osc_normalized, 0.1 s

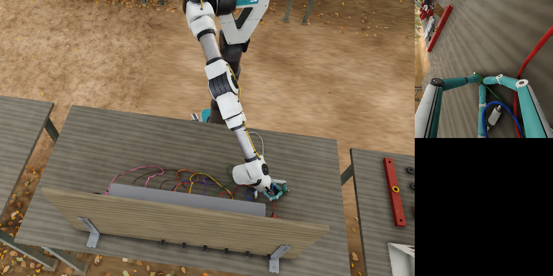R 695 71 10, 10 70 -71, -10 -70 -70, 11, tips 0 -20 200, 7 1 196, -8 1 197. Base. Camera 1186 -473 1426, -50 16 -85, 23 97 5

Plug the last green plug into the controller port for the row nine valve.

[-0.010, 0.006, 0.096, 0.000, 0.000, 0.000, 0.90, 0.000, 0.000, 0.000, 0.000, 0.000, 0.000, 0.000, 0.000, 0.000, 0.000, 0.000, 0.000]
